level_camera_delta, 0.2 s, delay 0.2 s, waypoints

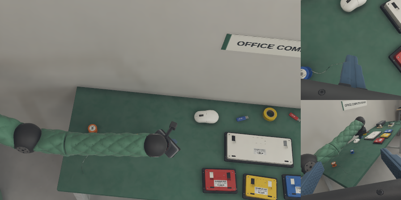R -443 1299 200, 81 7 58, 58 -2 -82, 110. L 170 1492 548, 42 83 37, 65 0 -76, 0. Camera 2383, 4 89 44, 100 -5 0

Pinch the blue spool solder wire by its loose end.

R500500500500500500500 L443508418498500502501
